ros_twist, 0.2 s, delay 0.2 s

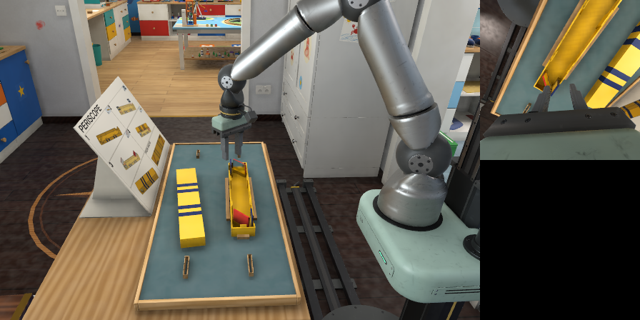R 478 -225 110, 1 0 -100, 79 62 1, 38. Camera 515 708 609, -6 -87 -49, -100 6 1

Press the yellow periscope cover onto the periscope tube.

twist: {linear: {x: 0.158, y: 0.177, z: 0.000}, angular: {x: -0.01, y: 0.00, z: -0.70}}
gripper: {position: 0.062}
